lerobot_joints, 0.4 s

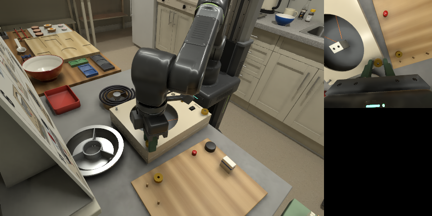R joints -30 48 60 0 72 -130, 625 250 934, 0 0 -100, 34 94 0, 31. Torso joints 415. Base. Camera 841 507 1345, -53 -55 -65, -76 65 8
{"j1.pos": -29.8, "j2.pos": 48.1, "j3.pos": 60.3, "j4.pos": 0.1, "j5.pos": 71.7, "j6.pos": -130.4, "grip.pos": 28, "t1.pos": 414.6, "forward.pos": 0.0, "left.pos": 0.0, "turn_left.pos": 0.0}

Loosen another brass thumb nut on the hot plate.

{"j1.pos": -29.8, "j2.pos": 48.1, "j3.pos": 60.2, "j4.pos": 0.2, "j5.pos": 71.7, "j6.pos": -77.1, "grip.pos": 28, "t1.pos": 414.6, "forward.pos": -0.1, "left.pos": 0.1, "turn_left.pos": 0.0}
